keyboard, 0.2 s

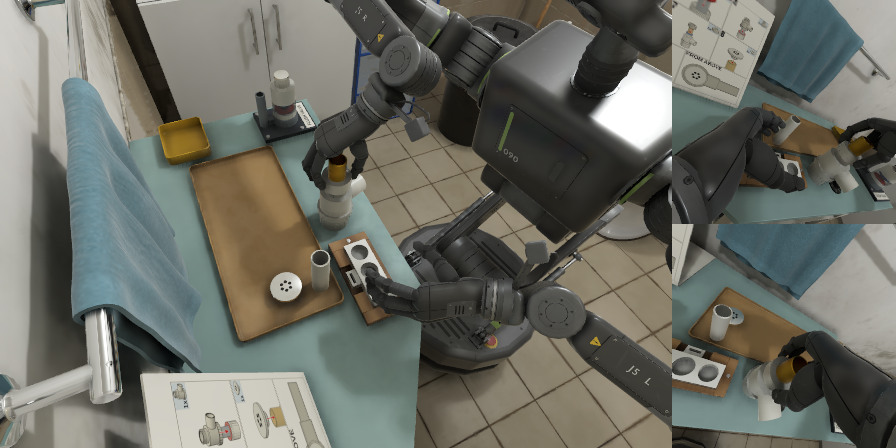R 21 499 446, 0 100 -2, -98 0 -21, 45, tips 10 17 124, 24 76 125, 6 77 125, -10 43 56, -22 42 51. L 117 518 285, -54 34 77, 82 0 57, 85, tips 15 3 124, 21 -96 126, 4 -97 126, -13 -97 122, -28 -97 106. Base. Camera 1392, 3 82 57, 100 -4 0

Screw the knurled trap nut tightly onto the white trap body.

R> e22 x15
